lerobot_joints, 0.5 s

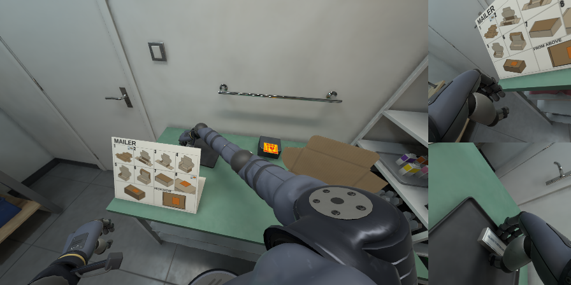R joints 53 19 -30 37 53 -43 -53, 761 -284 821, 25 -19 -95, 76 64 7, 39, tips 15 20 124, 21 74 125, 4 74 125, -12 74 122, -28 76 109. L joints 30 55 -61 141 7 -75 65, 420 148 922, 24 -5 -97, -95 20 -24, 18, tips 15 -30 124, 21 -63 125, 4 -63 125, -12 -64 122, -27 -66 109. Torso joints 723. Base. Head -34 42. Camera 119 -47 1441, 62 -42 -67, -56 -83 0
{"right_j1.pos": 53.1, "right_j2.pos": 18.7, "right_j3.pos": -29.5, "right_j4.pos": 37.2, "right_j5.pos": 52.7, "right_j6.pos": -43.2, "right_j7.pos": -52.9, "right_grip.pos": 41, "right_thumb_x.pos": 15.2, "right_thumb_y.pos": 20.0, "right_thumb_z.pos": 124.0, "right_index_x.pos": 21.3, "right_index_y.pos": 73.6, "right_index_z.pos": 125.4, "right_middle_x.pos": 3.7, "right_middle_y.pos": 74.2, "right_middle_z.pos": 125.0, "right_ring_x.pos": -12.3, "right_ring_y.pos": 74.3, "right_ring_z.pos": 121.7, "right_little_x.pos": -27.8, "right_little_y.pos": 76.3, "right_little_z.pos": 109.5, "left_j1.pos": 30.1, "left_j2.pos": 55.2, "left_j3.pos": -61.1, "left_j4.pos": 141.2, "left_j5.pos": 6.6, "left_j6.pos": -74.7, "left_j7.pos": 65.4, "left_grip.pos": 19, "left_thumb_x.pos": 15.3, "left_thumb_y.pos": -29.9, "left_thumb_z.pos": 123.9, "left_index_x.pos": 21.1, "left_index_y.pos": -63.0, "left_index_z.pos": 125.1, "left_middle_x.pos": 4.2, "left_middle_y.pos": -62.8, "left_middle_z.pos": 125.0, "left_ring_x.pos": -12.2, "left_ring_y.pos": -63.6, "left_ring_z.pos": 121.8, "left_little_x.pos": -27.4, "left_little_y.pos": -65.6, "left_little_z.pos": 109.2, "t1.pos": 722.7, "forward.pos": 0.0, "left.pos": 0.0, "turn_left.pos": 0.0, "pan.pos": -34.4, "tilt.pos": 41.8}

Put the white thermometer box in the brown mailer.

{"right_j1.pos": 52.9, "right_j2.pos": 19.0, "right_j3.pos": -29.5, "right_j4.pos": 37.6, "right_j5.pos": 52.7, "right_j6.pos": -43.3, "right_j7.pos": -52.8, "right_grip.pos": 41, "right_thumb_x.pos": 15.2, "right_thumb_y.pos": 19.9, "right_thumb_z.pos": 124.1, "right_index_x.pos": 21.2, "right_index_y.pos": 73.6, "right_index_z.pos": 125.4, "right_middle_x.pos": 3.8, "right_middle_y.pos": 74.3, "right_middle_z.pos": 125.0, "right_ring_x.pos": -12.3, "right_ring_y.pos": 74.1, "right_ring_z.pos": 121.6, "right_little_x.pos": -27.8, "right_little_y.pos": 76.4, "right_little_z.pos": 109.5, "left_j1.pos": 30.1, "left_j2.pos": 55.2, "left_j3.pos": -61.1, "left_j4.pos": 141.2, "left_j5.pos": 6.7, "left_j6.pos": -74.7, "left_j7.pos": 65.4, "left_grip.pos": 19, "left_thumb_x.pos": 15.5, "left_thumb_y.pos": -29.9, "left_thumb_z.pos": 123.9, "left_index_x.pos": 20.6, "left_index_y.pos": -63.4, "left_index_z.pos": 125.2, "left_middle_x.pos": 4.1, "left_middle_y.pos": -62.7, "left_middle_z.pos": 125.1, "left_ring_x.pos": -12.2, "left_ring_y.pos": -64.5, "left_ring_z.pos": 121.8, "left_little_x.pos": -27.3, "left_little_y.pos": -65.4, "left_little_z.pos": 109.2, "t1.pos": 722.7, "forward.pos": 0.0, "left.pos": -0.1, "turn_left.pos": 0.0, "pan.pos": -34.3, "tilt.pos": 41.8}
